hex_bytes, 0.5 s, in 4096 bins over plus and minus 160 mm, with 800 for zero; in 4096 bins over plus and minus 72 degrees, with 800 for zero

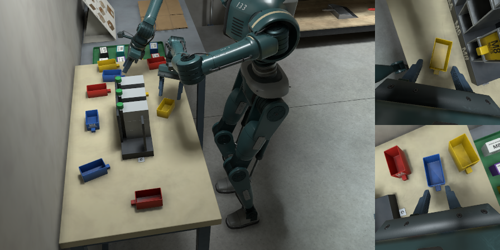R -283 934 1437, -50 87 -4, -7 0 100, 38. L -72 933 1227, -14 90 -40, -94 1 34, 70. Base. Camera 1875, 0 67 74, 100 0 0

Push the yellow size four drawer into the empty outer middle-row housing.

800800800800800800A857E282E87D8008008005C6800800800
